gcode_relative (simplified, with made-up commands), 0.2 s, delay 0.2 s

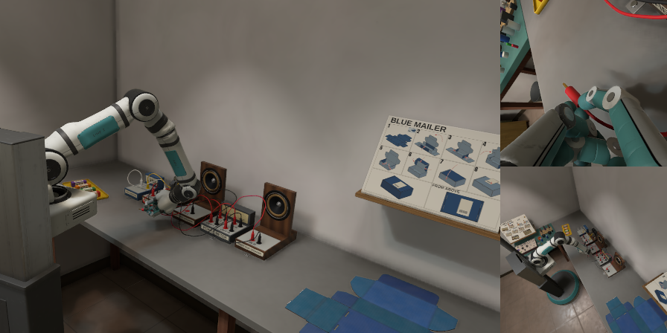R 529 -73 70, 6 80 -60, -38 -54 -76, 22, tips 0 24 109, 6 -4 143, -16 -18 81, -7 6 143, -16 -5 147. Base. Camera -779 -924 787, 91 29 -30, 33 -94 9

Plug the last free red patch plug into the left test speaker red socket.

G91 G1 X2.9 Y-5.0 Z16.5 A-3.0 B-7.6 C1.0 S19.6
